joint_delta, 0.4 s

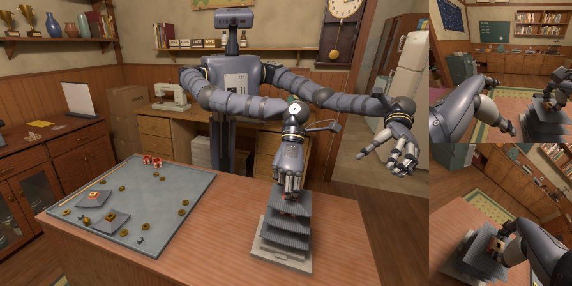R joints 84 0 -82 41 43 -82 82, 743 -61 203, 3 2 -100, 80 -60 1, 26, tips 14 25 124, 23 65 126, 6 66 125, -10 43 56, -22 41 51. L joints 73 17 -33 32 91 -58 -16, 787 145 293, 3 -70 -71, -93 24 -28, 96, tips 15 12 123, 21 -106 124, 4 -106 125, -13 -107 122, -28 -104 102. Torso joints 711. Base. Camera 1151 -387 580, -88 23 -42, 26 97 -1

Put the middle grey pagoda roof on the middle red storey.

R497500500499498502501485t503520495i499490498m499492498r500500500l500500500 L500500500499500500499500 B500500500
